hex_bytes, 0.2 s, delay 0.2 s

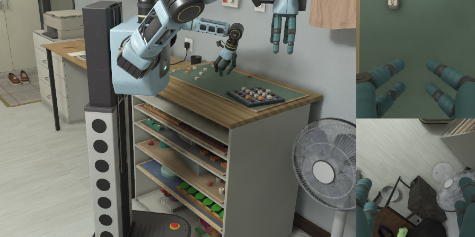R 291 239 1116, 0 100 0, 15 0 99, 112, tips 19 -66 131, 19 66 131, -19 66 131, -19 -66 131. L 228 556 1939, -21 94 27, 79 0 62, 27, tips 19 22 131, 19 -22 131, -19 -22 132, -19 22 131. Base. Camera 636, 0 39 92, 100 -1 0

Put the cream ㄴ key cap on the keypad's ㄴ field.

800800800800800800000800800800800800800800800800800800800A7E8A58F98287FE763C1F800800800800800800800800800800800800800800800
